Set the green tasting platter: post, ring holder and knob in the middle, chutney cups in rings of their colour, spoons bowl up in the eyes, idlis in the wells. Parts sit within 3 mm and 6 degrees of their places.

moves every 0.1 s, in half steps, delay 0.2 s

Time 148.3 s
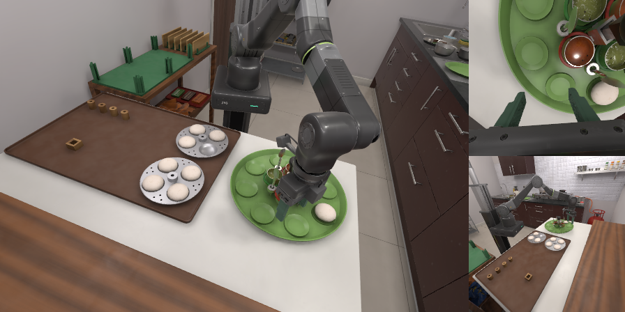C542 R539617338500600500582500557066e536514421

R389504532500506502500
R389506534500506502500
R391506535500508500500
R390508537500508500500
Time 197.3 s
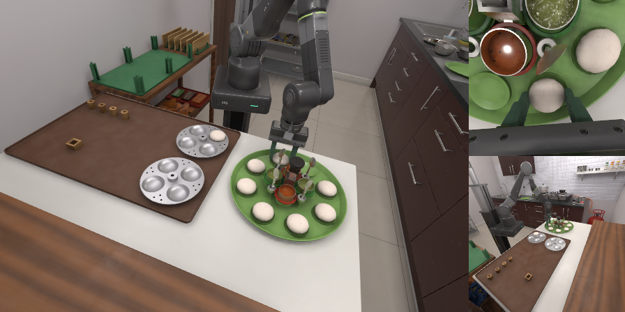C542 R551631400500600500403500522053e548492445

hold
hold
R498500502
hold
hold
R498500502500500500513
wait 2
R498498502
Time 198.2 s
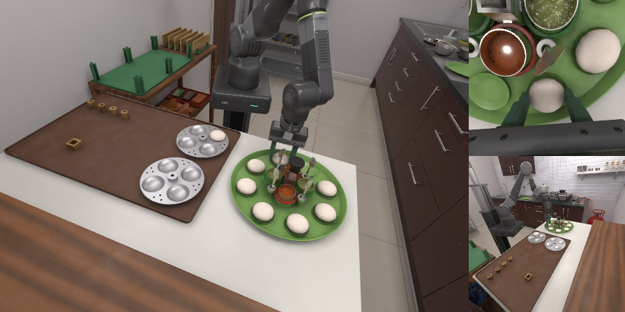C542 R550632399500600500403500522066e548492445

hold
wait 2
R500478502
R496456504500502500500
R479442512500514500500
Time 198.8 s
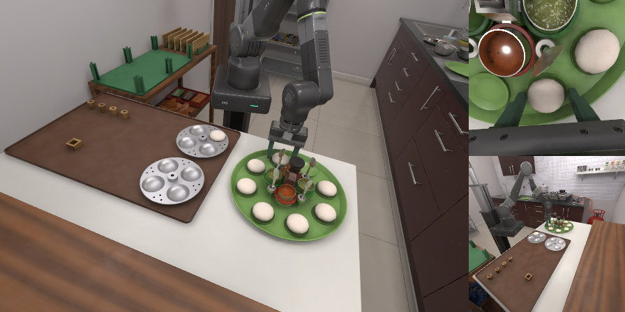C542 R550630399500600500403500522066e547491446

R458442520500528500500
R435456528500536500500
R421476535500538500500
R414492537500538500500
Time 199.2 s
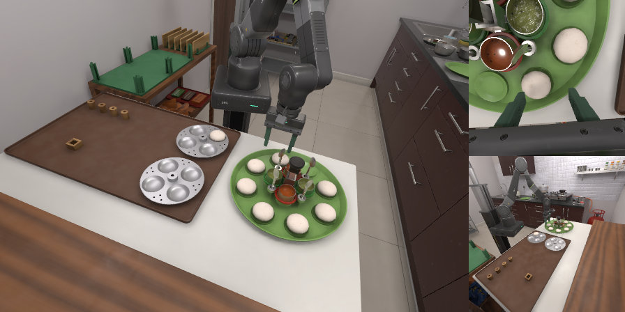C542 R542619403500600500408500539066e540483454

R414500539500538500500
R414506539500538500500
R412510541500538502500
R412510539500538502500
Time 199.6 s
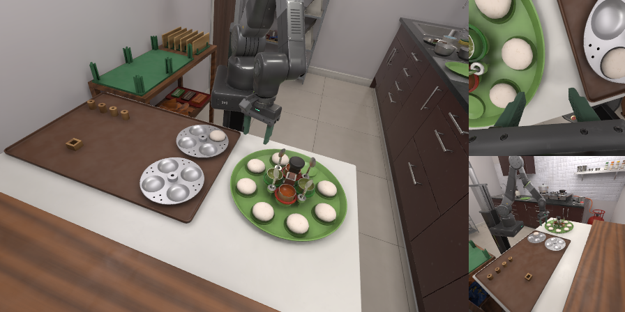C542 R524619411501600500423501564066e530480457

R414510539500538500500
R418510537502536500500
R427508534502532502500
R446506525500524502500
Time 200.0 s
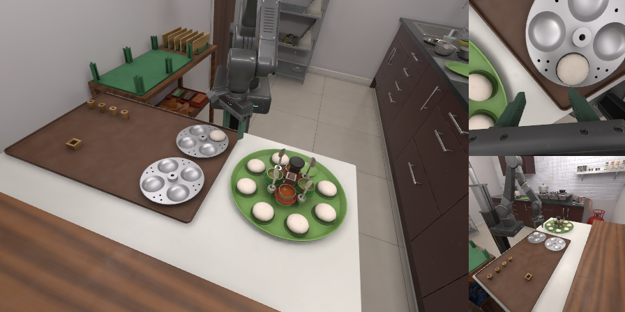C542 R505621419501600500444501583066e520479457

R464504517500516502500
R481502508500508502500
hold
R500498502500500500500
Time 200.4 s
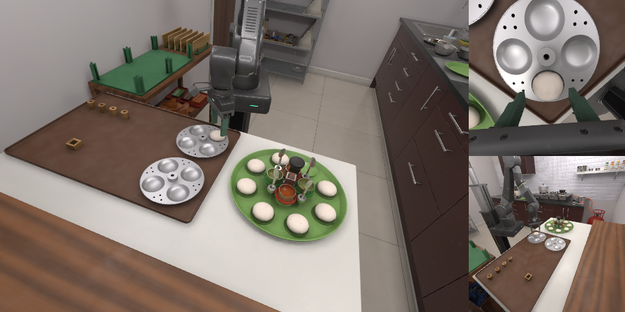C542 R496622422500600500455500589066e515480456

R502498502
hold
hold
hold
hold
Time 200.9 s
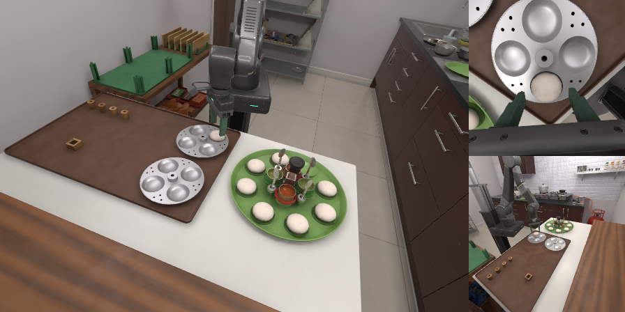C542 R496622422500600500455500589066e515479457

R502500500
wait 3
R502518502
R502536502
R500538502
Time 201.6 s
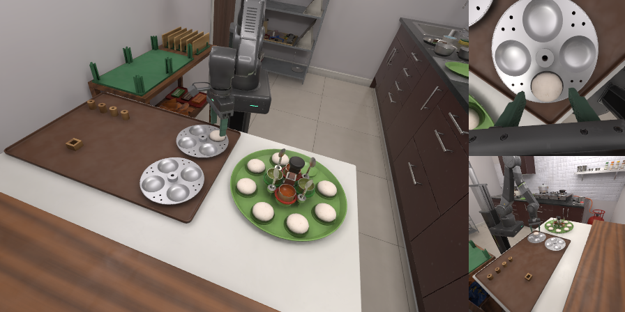C542 R497625422500600500455500589066e515480455

R500528502
R500518502
R500508502
hold
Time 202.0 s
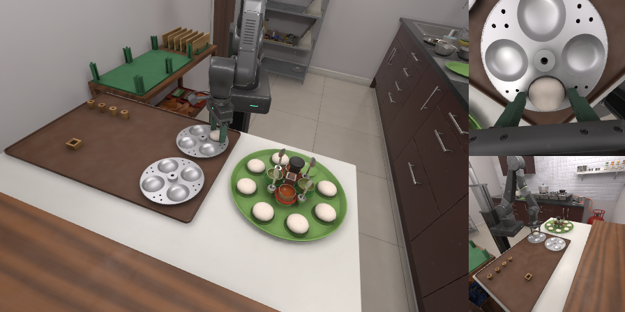C542 R497630422500600500455500589066e515485448

hold
R502500502500500500485
hold
hold
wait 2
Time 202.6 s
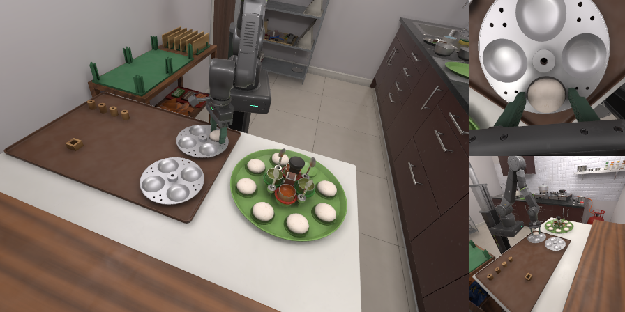C542 R497631423500600500455500589066e515485448

hold
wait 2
R500478502
R502456500
R514446495500496500500
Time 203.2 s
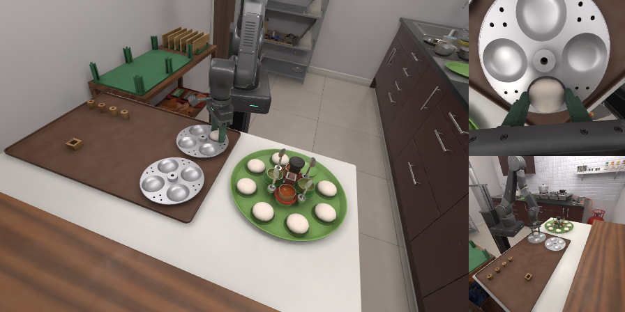C542 R497630423500600500455500589053e515484450

R533448489500492500500
R562458477500488500500
R589470466500486500500
R604484459500486500500
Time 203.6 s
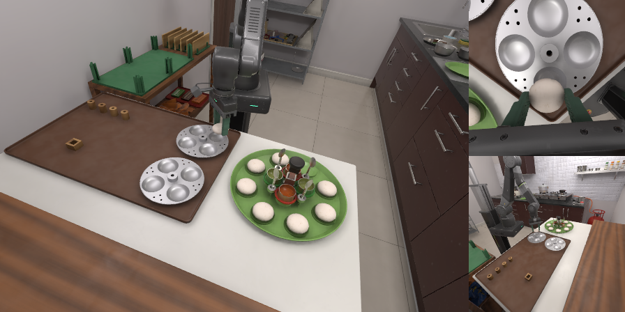C542 R502619421500600500452500588053e520478459

R608494459500486500500
R608502461500486498500
R608506459498484498500
R606508459498484498500
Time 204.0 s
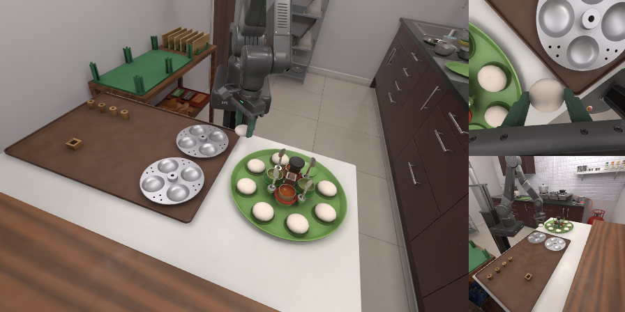C542 R524617412499600500443499582053e532479459

R608510459500486498500
R608512459500486500500
R606514459500484500500
R600518457500484498500
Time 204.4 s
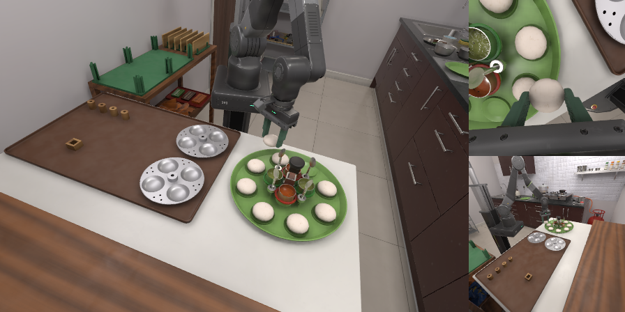C542 R547619404500600500434499575053e544484455

R592526456498486498500
R569536464498490498500
R546540474500492498500
R521538486
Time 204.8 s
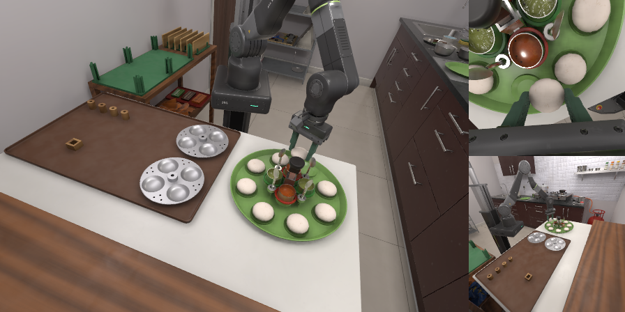C542 R568624395499600500426500567053e556492448

R504532496
R498516502
R498504502
hold
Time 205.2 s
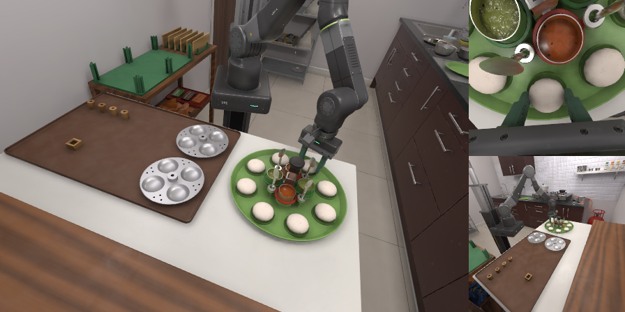C542 R572631392500600501424500565053e559497444

hold
R498500502498500500513
hold
R498498502500500500500
hold
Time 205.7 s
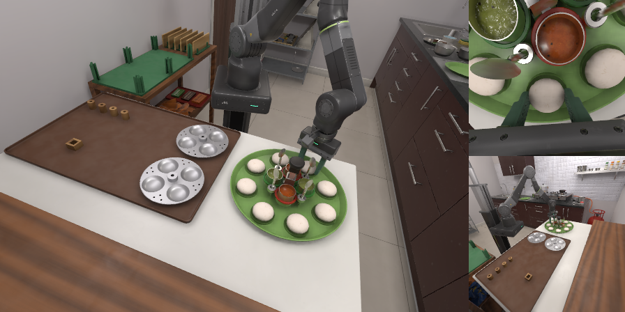C542 R572632392500600500424500565053e559497444

hold
hold
hold
hold
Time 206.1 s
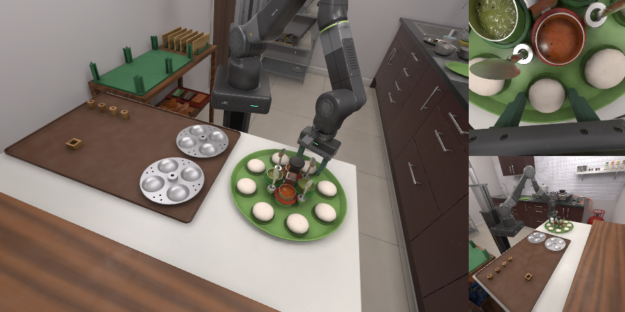C542 R572631392500600500424500565066e559497444

hold
hold
R498498502
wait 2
R498478502
R498452502
R498422502
R498402500
R496392500
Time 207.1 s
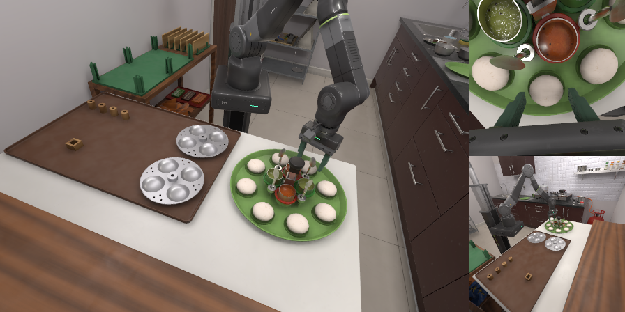C542 R572622392500600500424500565066e556492449

R494390497500500500540
R489392491500500500540
R481396482500500500540
R465412465500500500538
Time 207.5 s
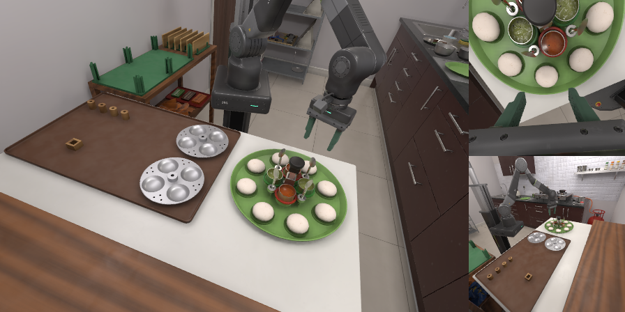C542 R571599391500600500424500565072e549482460

R449430445
R434456430
R430474426
R434484430
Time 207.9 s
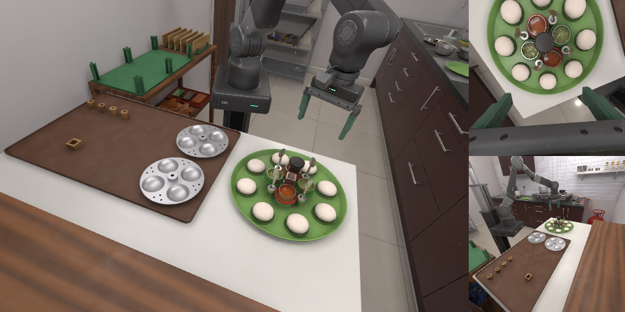C542 R559583378500600500424500565110e542481459

R443488439
R458492456
R472494473
R485496489
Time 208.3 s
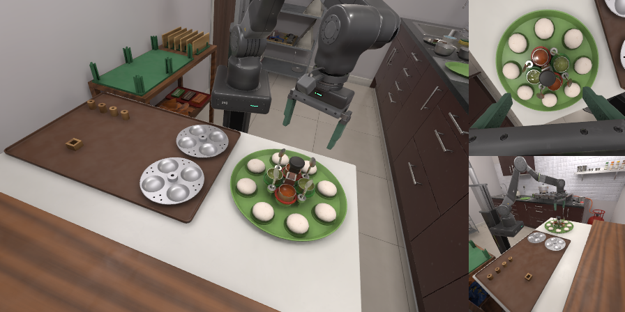C542 R549581366500600500424500565110e539485450

hold
hold
hold
R500498502
R500502504500502500460
